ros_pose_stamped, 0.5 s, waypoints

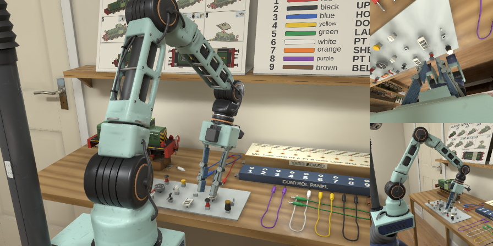R 364 -67 873, -38 13 -91, -23 -97 -4, 29. Base. Camera -542 -390 1376, 88 37 -31, 37 -93 -5
pose: {position: {x: 0.3645, y: -0.0666, z: 0.8733}, orientation: {x: -0.972, y: 0.110, z: 0.202, w: 0.042}}
gripper: {position: 0.0290}
base: {forward: 0.0000, left: 0.0000, turn_left: 0.000}

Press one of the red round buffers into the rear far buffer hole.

pose: {position: {x: 0.3602, y: -0.0694, z: 0.8677}, orientation: {x: -0.967, y: 0.130, z: 0.217, w: 0.031}}
base: {forward: -0.0002, left: 0.0001, turn_left: 0.000}
